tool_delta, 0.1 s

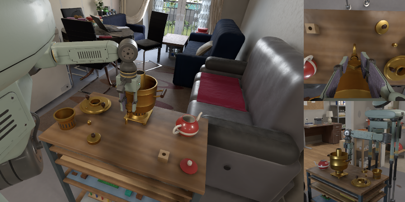R -73 429 581, 0 100 0, -96 0 29, 34. Base. Camera 583, 4 56 83, 100 -6 0

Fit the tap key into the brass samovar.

R500500505500500500488 B500500500
